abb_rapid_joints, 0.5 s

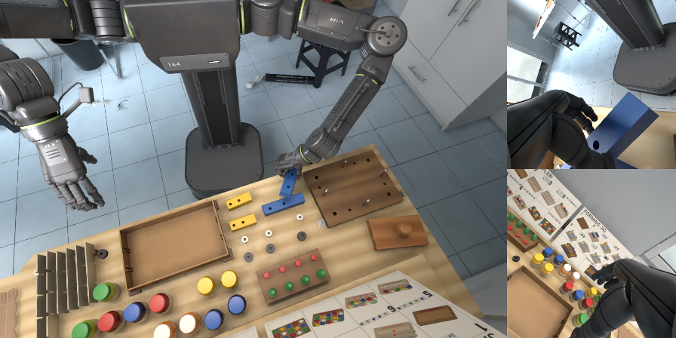R joints 136 51 -119 111 94 -60 44, 521 -179 362, 0 0 -100, 97 26 0, 81, tips 13 -10 103, 18 89 104, 3 90 105, -11 90 102, -24 88 86. L joints 89 71 -120 112 111 -45 -98, 398 254 46, 29 1 -96, 43 89 14, 39, tips 13 -3 105, 20 -64 105, 6 -47 106, -9 -36 47, -18 -35 43. Torso joints 671. Base. Camera 759 122 845, -44 3 -90, 8 100 -1
T_ROB_R: MoveAbsJ [135.6,50.8,-119.1,110.6,93.6,-60.0,44.0], vmax, fine, tool0;
T_ROB_R: g_MoveTo 80.6;
T_ROB_R: Set_thumb [12.5,-10.4,103.3];
T_ROB_R: Set_index [17.7,89.1,104.2];
T_ROB_R: Set_middle [3.3,89.7,105.3];
T_ROB_R: Set_ring [-10.5,90.0,102.2];
T_ROB_R: Set_little [-23.6,87.9,85.7];
T_ROB_L: MoveAbsJ [89.4,70.7,-119.8,112.0,111.4,-44.8,-98.4], vmax, fine, tool0;
T_ROB_L: g_MoveTo 39.2;
T_ROB_L: Set_thumb [13.4,-3.4,104.7];
T_ROB_L: Set_index [19.6,-63.7,105.0];
T_ROB_L: Set_middle [6.1,-46.7,106.4];
T_ROB_L: Set_ring [-8.6,-35.8,46.8];
T_ROB_L: Set_little [-18.4,-35.5,42.7];
Set_torso [670.8];
Set_base [0.0,0.0,0.0];

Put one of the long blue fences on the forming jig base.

T_ROB_R: MoveAbsJ [135.6,50.8,-119.2,110.6,93.6,-59.9,44.0], vmax, fine, tool0;
T_ROB_R: Set_thumb [12.5,-10.3,103.3];
T_ROB_R: Set_index [17.8,89.0,104.3];
T_ROB_R: Set_middle [3.3,89.6,105.3];
T_ROB_R: Set_ring [-10.6,89.9,102.2];
T_ROB_L: MoveAbsJ [91.4,86.7,-120.5,121.2,88.3,-35.1,-54.4], vmax, fine, tool0;
T_ROB_L: g_MoveTo 20.4;
T_ROB_L: Set_thumb [11.4,-23.5,102.6];
T_ROB_L: Set_index [18.6,-58.3,104.0];
T_ROB_L: Set_middle [3.4,-28.0,97.3];
T_ROB_L: Set_ring [-8.7,-35.7,46.7];
T_ROB_L: Set_little [-17.9,-35.1,42.7];
Set_base [0.1,0.0,0.0];
